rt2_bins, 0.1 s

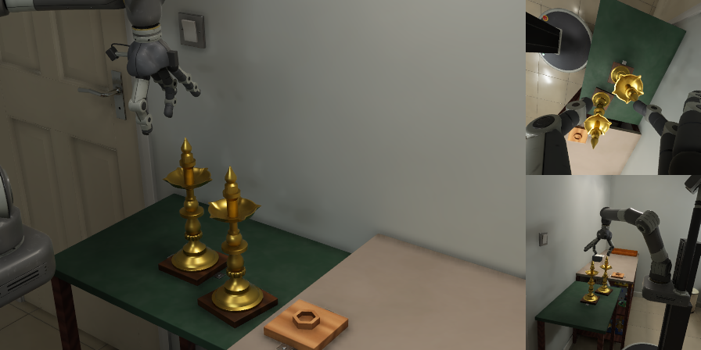R 493 -48 415, 5 1 -100, 97 25 5, 70, tips 0 -48 176, 30 122 159, 0 45 178, -30 125 157. Base. Camera -630 -1249 1002, 71 57 -41, 62 -79 -3

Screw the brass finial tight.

1 128 128 128 128 128 128 138 128 128 128 128 128 128 128 128 128 128 128 128 128 128 128
